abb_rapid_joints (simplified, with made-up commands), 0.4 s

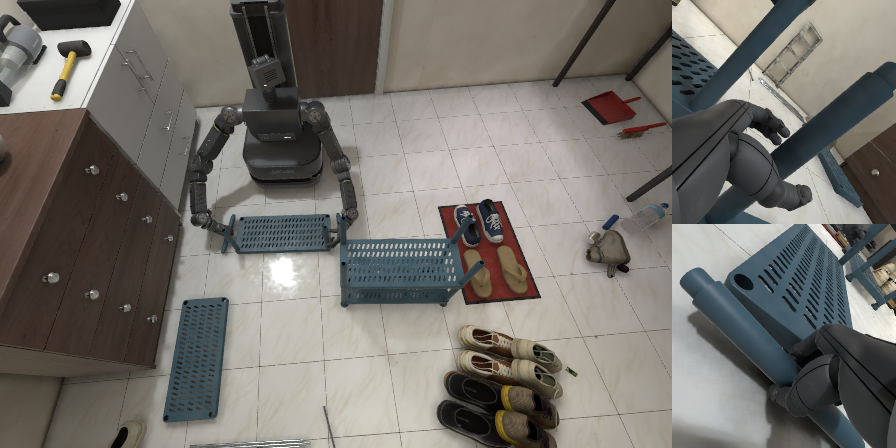R joints 40 44 -53 56 103 -67 -93, 506 -312 14, 0 0 -100, 12 99 0, 0, tips 12 31 103, 17 46 104, 6 42 103, -9 36 47, -18 36 42. L joints 21 24 -8 56 129 -45 -19, 614 238 135, 29 -96 0, -96 -29 0, 54, tips 12 -6 104, 20 -73 105, 6 -73 105, -8 -34 55, -18 -32 50. Torso joints 13. Base. Camera 1323 325 1559, -49 -2 -87, 2 100 -3
T_ROB_R: MoveAbsJ [40.1,44.4,-53.4,56.1,102.6,-66.6,-93.0], v10, fine, tool0;
T_ROB_R: g_MoveTo 0.4;
T_ROB_R: Set_thumb [12.4,31.4,102.6];
T_ROB_R: Set_index [17.0,46.5,104.1];
T_ROB_R: Set_middle [5.6,42.4,103.5];
T_ROB_R: Set_ring [-9.1,36.5,46.9];
T_ROB_R: Set_little [-18.5,35.6,42.2];
T_ROB_L: MoveAbsJ [20.8,23.7,-7.7,55.5,129.5,-45.2,-19.3], v10, fine, tool0;
T_ROB_L: g_MoveTo 54.3;
T_ROB_L: Set_thumb [12.2,-6.0,104.0];
T_ROB_L: Set_index [19.9,-73.0,105.1];
T_ROB_L: Set_middle [5.7,-72.7,105.1];
T_ROB_L: Set_ring [-8.5,-33.9,55.4];
T_ROB_L: Set_little [-18.0,-32.4,49.7];
Set_torso [13.1];
Set_base [0.0,0.0,0.0];

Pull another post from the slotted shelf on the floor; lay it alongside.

T_ROB_R: MoveAbsJ [40.1,44.3,-53.4,56.0,102.5,-66.5,-92.9], v10, fine, tool0;
T_ROB_R: g_MoveTo 0.0;
T_ROB_R: Set_thumb [14.2,47.4,96.1];
T_ROB_R: Set_index [16.9,36.8,100.7];
T_ROB_R: Set_middle [4.9,38.0,101.0];
T_ROB_R: Set_ring [-9.2,36.3,46.8];
T_ROB_R: Set_little [-18.1,35.6,42.2];
T_ROB_L: MoveAbsJ [20.7,23.7,-7.8,55.7,129.4,-45.0,-19.3], v10, fine, tool0;
T_ROB_L: g_MoveTo 52.9;
T_ROB_L: Set_thumb [12.2,-9.4,104.0];
T_ROB_L: Set_index [19.9,-70.1,105.1];
T_ROB_L: Set_middle [5.7,-70.3,105.1];
T_ROB_L: Set_ring [-8.5,-33.8,55.5];
T_ROB_L: Set_little [-17.4,-32.5,48.9];
